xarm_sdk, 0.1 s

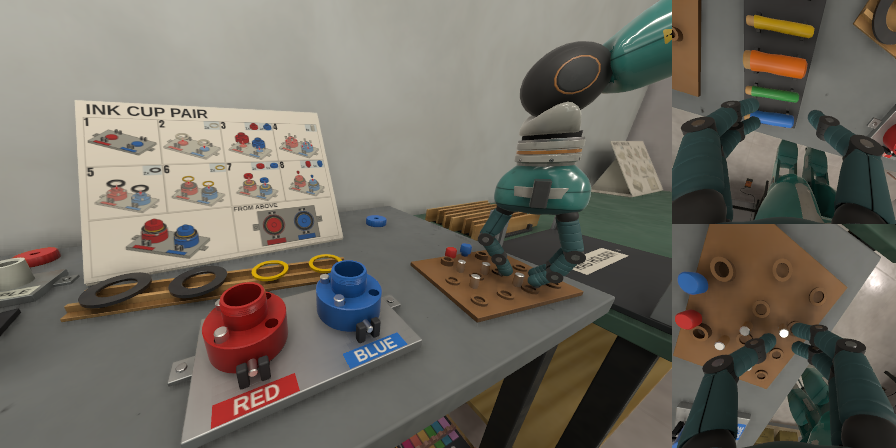R 344 -392 37, -6 -4 -100, -88 -47 7, 17, tips 0 -17 145, 12 17 146, -12 16 146. L 396 248 114, -1 2 -100, 29 -96 -2, 53, tips 0 36 146, 12 -35 146, -12 -35 146. Base. Head -23 20. Camera 193 -37 209, 86 -37 -34, -40 -92 0
right.set_servo_cartesian([344.1, -391.9, 37.4, 176.0, -0.6, -61.8])
right.set_gripper_position(113)
right.move_thumb(0.0, -17.4, 145.3)
right.move_index(11.5, 16.8, 146.2)
right.move_middle(-11.5, 16.0, 146.2)
left.set_servo_cartesian([396.0, 248.2, 114.3, -178.7, 0.1, 17.1])
left.set_gripper_position(361)
left.move_thumb(0.0, 35.8, 145.6)
left.move_index(11.5, -35.1, 146.2)
left.move_middle(-11.5, -34.5, 146.4)
base.move(0.0, 0.0, 0.0)
head.move(-23.4, 20.0)

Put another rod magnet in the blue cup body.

right.set_servo_cartesian([343.8, -392.1, 30.9, 176.0, -0.7, -61.9])
right.set_gripper_position(114)
right.move_thumb(0.0, -17.3, 145.3)
right.move_index(11.5, 17.6, 146.4)
right.move_middle(-11.5, 15.6, 145.7)
left.set_servo_cartesian([395.9, 248.2, 114.4, -178.7, 0.1, 17.0])
left.set_gripper_position(360)
left.move_thumb(0.0, 36.4, 145.5)
left.move_index(11.5, -35.7, 146.2)
left.move_middle(-11.5, -34.7, 146.4)
base.move(0.0, 0.2, 0.0)
head.move(-23.3, 20.0)
